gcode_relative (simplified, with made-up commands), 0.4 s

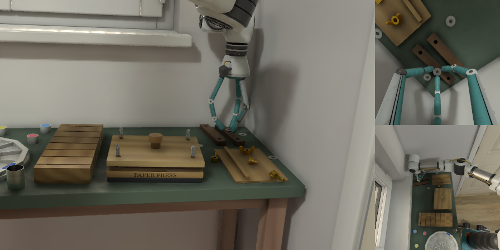R 680 -477 25, 0 0 -100, 82 58 1, 25, tips 0 -18 199, 16 10 199, -16 9 200. Base. Camera -451 -380 380, 95 2 -30, 4 -100 5

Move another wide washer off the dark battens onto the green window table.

G91 G1 X0.0 Y0.0 Z0.0 A0.0 B0.0 C0.0 S11.4
M100 (thumb) 0.0 5.5 0.0
M100 (index) -4.4 -2.4 -0.1
M100 (middle) 6.7 -3.9 0.0
